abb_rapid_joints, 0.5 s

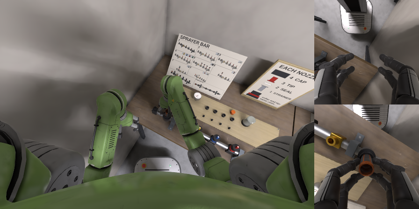R joints -23 -19 49 81 123 145 54, 411 -58 103, 0 0 -100, -2 100 0, 24, tips 18 -20 147, 18 20 147, -18 12 145, -18 -12 145. L joints -13 -53 65 106 104 165 28, 297 150 167, 0 1 -100, -1 100 1, 60, tips 18 38 147, 18 -38 147, -18 -38 147, -18 38 147. Torso joints 829. Base. Head 0 63. Camera 94 0 805, 45 0 -89, 0 -100 0
T_ROB_R: MoveAbsJ [-22.6,-18.9,49.0,80.9,122.8,144.6,54.4], vmax, fine, tool0;
T_ROB_R: g_MoveTo 24.5;
T_ROB_R: Set_thumb [18.2,-20.3,146.9];
T_ROB_R: Set_index [18.4,20.2,146.8];
T_ROB_R: Set_middle [-18.4,11.8,144.6];
T_ROB_R: Set_ring [-18.4,-11.6,144.9];
T_ROB_L: MoveAbsJ [-12.7,-52.9,64.7,106.4,104.3,165.0,27.7], vmax, fine, tool0;
T_ROB_L: g_MoveTo 59.5;
T_ROB_L: Set_thumb [18.1,37.6,146.6];
T_ROB_L: Set_index [18.4,-37.9,146.6];
T_ROB_L: Set_middle [-18.4,-38.1,147.0];
T_ROB_L: Set_ring [-18.4,37.7,146.9];
Set_torso [829.0];
Set_base [0.0,0.0,0.0];
Set_head [0.1,63.1];

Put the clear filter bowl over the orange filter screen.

T_ROB_R: MoveAbsJ [-22.7,-20.6,54.2,79.7,119.0,149.4,50.6], vmax, fine, tool0;
T_ROB_R: g_MoveTo 36.9;
T_ROB_R: Set_thumb [18.2,-26.3,146.8];
T_ROB_R: Set_index [18.4,26.7,146.8];
T_ROB_R: Set_middle [-18.4,24.6,146.2];
T_ROB_R: Set_ring [-18.4,-25.0,145.9];
T_ROB_L: Set_thumb [18.1,37.8,146.6];
T_ROB_L: Set_index [18.4,-37.6,146.5];
T_ROB_L: Set_middle [-18.4,-38.4,147.1];
T_ROB_L: Set_ring [-18.4,38.0,146.9];
Set_base [-0.1,-0.1,0.0];
